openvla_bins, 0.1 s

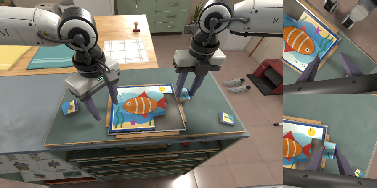R 162 -7 484, 0 64 77, 100 -6 5, 43. L -119 48 438, -1 65 76, -62 59 -52, 69. Base. Head -5 50. Camera 437, 0 -64 -77

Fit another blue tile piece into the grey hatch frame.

122 129 128 128 128 128 80 109 124 131 129 105 100 138 128 128 128 128 128
